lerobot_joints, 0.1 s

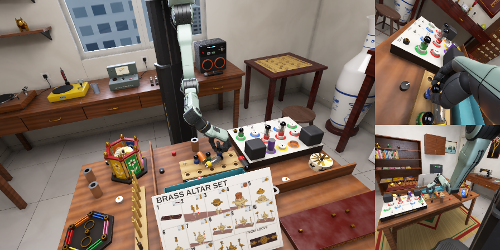R joints 33 18 79 37 -94 -83, 555 -168 88, 0 0 -100, 60 80 0, 17, tips 18 37 148, 32 74 150, 7 72 149, -13 48 74. Torso joints 718. Base. Camera 1174 -711 818, -71 42 -56, 56 82 -10
{"j1.pos": 33.4, "j2.pos": 18.3, "j3.pos": 78.7, "j4.pos": 36.9, "j5.pos": -93.6, "j6.pos": -83.0, "grip.pos": 15, "thumb_x.pos": 18.3, "thumb_y.pos": 37.2, "thumb_z.pos": 148.4, "index_x.pos": 32.3, "index_y.pos": 74.3, "index_z.pos": 150.2, "middle_x.pos": 7.4, "middle_y.pos": 72.4, "middle_z.pos": 149.2, "ring_x.pos": -13.3, "ring_y.pos": 48.3, "ring_z.pos": 73.5, "t1.pos": 717.9, "forward.pos": 0.0, "left.pos": 0.0, "turn_left.pos": 0.0}

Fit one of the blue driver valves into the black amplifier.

{"j1.pos": 33.1, "j2.pos": 18.9, "j3.pos": 85.3, "j4.pos": 37.3, "j5.pos": -99.3, "j6.pos": -78.4, "grip.pos": 2, "thumb_x.pos": 23.3, "thumb_y.pos": 66.2, "thumb_z.pos": 138.4, "index_x.pos": 28.3, "index_y.pos": 57.3, "index_z.pos": 144.2, "middle_x.pos": 7.1, "middle_y.pos": 61.1, "middle_z.pos": 143.9, "ring_x.pos": -13.3, "ring_y.pos": 49.3, "ring_z.pos": 71.1, "t1.pos": 717.9, "forward.pos": 0.1, "left.pos": 0.0, "turn_left.pos": 0.0}
